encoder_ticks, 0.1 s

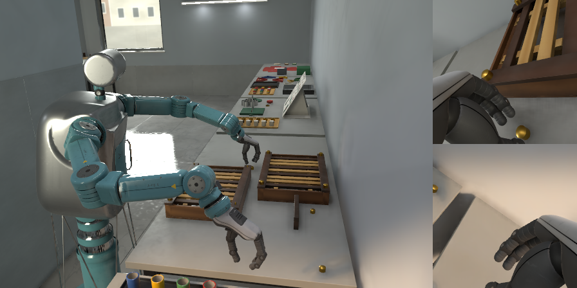R joints 74 73 -52 65 66 -63 20, 557 -642 134, 0 1 -100, 87 -49 0, 28, tips 15 25 124, 24 68 125, 6 68 125. L joints 93 24 -94 67 49 -73 83, 691 208 47, 0 0 -100, -87 -50 0, 29, tips 15 -25 125, 24 -69 125, 6 -69 126. Torso joints 232. Base. Camera 468 -1385 686, 4 94 -33, 100 -5 -4
2892,2883,1459,2792,2803,1333,2279,28,15,25,124,24,68,125,6,68,125,3111,2321,979,2809,2605,1222,2987,29,15,-25,125,24,-69,125,6,-69,126,232,0,0,2048

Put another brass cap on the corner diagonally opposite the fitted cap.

2892,2884,1459,2792,2803,1334,2278,29,15,25,124,24,69,125,6,68,125,3087,2310,978,2772,2591,1253,2981,30,15,-24,125,24,-70,126,6,-69,125,232,0,0,2048
